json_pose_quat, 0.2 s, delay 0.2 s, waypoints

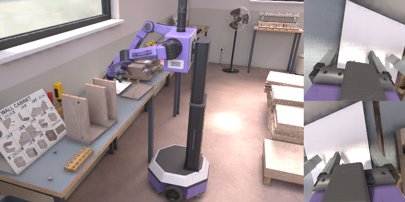R 629 -183 830, 45 16 -88, -6 -97 -22, 94. L 642 6 830, 43 -22 -88, -6 -98 21, 94. Base. Camera -264 1873 1663, 24 -87 -42, -96 -27 1
{"right": {"position": [0.629, -0.183, 0.830], "rotation": [0.098, -0.968, 0.056, -0.226], "gripper": 0.094}, "left": {"position": [0.642, 0.006, 0.830], "rotation": [0.111, 0.969, -0.007, 0.220], "gripper": 0.094}, "base": [0.000, 0.000, 0.000]}

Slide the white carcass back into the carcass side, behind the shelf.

{"right": {"position": [0.630, -0.173, 0.828], "rotation": [0.098, -0.968, 0.056, -0.225]}, "left": {"position": [0.641, -0.004, 0.828]}}
